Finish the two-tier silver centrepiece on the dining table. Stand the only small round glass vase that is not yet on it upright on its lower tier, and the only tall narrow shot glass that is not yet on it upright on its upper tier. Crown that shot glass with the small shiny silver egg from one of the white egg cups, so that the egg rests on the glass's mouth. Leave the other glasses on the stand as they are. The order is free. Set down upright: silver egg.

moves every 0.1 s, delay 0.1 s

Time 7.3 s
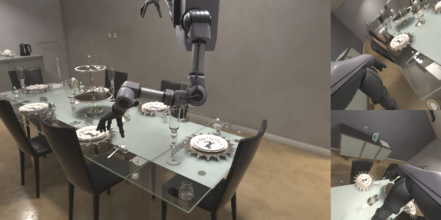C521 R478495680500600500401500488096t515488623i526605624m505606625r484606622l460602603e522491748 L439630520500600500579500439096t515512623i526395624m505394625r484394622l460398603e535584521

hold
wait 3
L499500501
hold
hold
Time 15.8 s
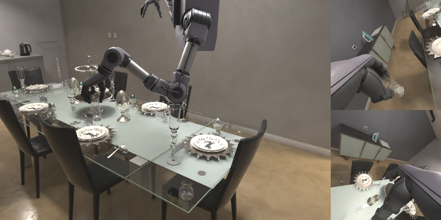C521 R478495679500600500401500488096t515488623i526605624m505606625r484606622l460602603e522491748 L418581511500600500600500505032t515478624i522432625m505431626r488457556l472460551e507579525

L470453486500486500500
L472452486500487500500
L475455488499489500500
L479460490499491500500
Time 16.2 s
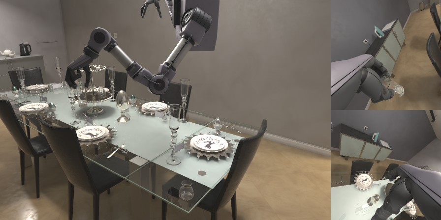C521 R478495679500600500401500488096t515488623i526605624m505606625r484606622l460602603e522491748 L406562505500600501597500524032t515478624i522432625m505431626r488457556l472460551e487568527

L486471494499494500500
L493485496
L498496499500499500500
hold
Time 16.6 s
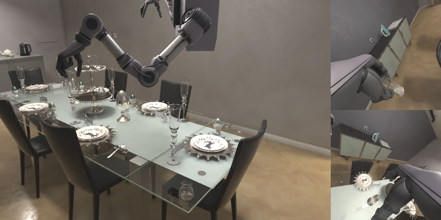C521 R478495680500600500401500488096t515488623i526605624m505606625r484606622l460602603e522491748 L402554503500600500596500529032t515478624i522432625m505431626r488457556l472460551e480562528

hold
hold
Lt502488498 B500500499
B502499496
B507497488
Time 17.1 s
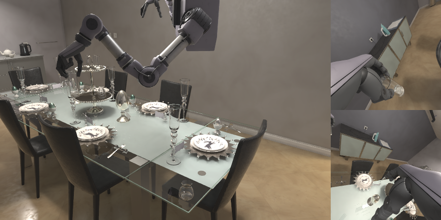C521 R478495680500600500401500488096t515488623i526605624m505606625r484606622l460602603e522491748 L402555504500600500596500529032t515478624i522432625m505431626r488457556l472460551e479563528

B512494479
B518490468
B523487459
B528484449
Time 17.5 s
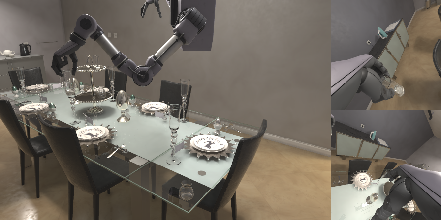C521 R478496686500600500400500495096t515488623i526605624m505606625r484606622l460602603e527491752 L390555515501600500597499522032t516478624i522432625m505431626r488457556l472460551e466563536

B531482442
B535480435
B539477428
B542475423
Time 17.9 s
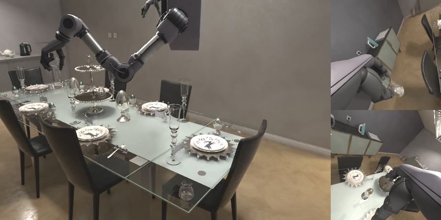C521 R478495702500600500401500512096t515488623i526605624m505606625r484606622l460602603e538491759 L362555549501600500600499505032t516478624i522432625m505431626r488457556l472460551e440563558

B544473418
B544473417
L500500500 B545472415
B545473415
